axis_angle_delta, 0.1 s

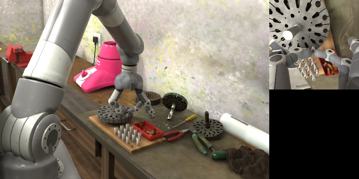R 483 384 71, 0 0 -100, 98 -21 0, 5, tips 0 -17 158, 30 96 176, 0 11 160, -30 95 176. Camera -4 -672 611, 41 84 -35, 91 -42 5

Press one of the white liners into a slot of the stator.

position: 0.0 0.0 -0.5; rotation: 0.11 -0.40 -0.91 0.1; gripper: 0.1; thumb: 0.0 0.4 -0.3; index: 0.0 0.1 0.0; middle: 0.0 -0.7 -0.4; ring: 0.0 0.0 0.0
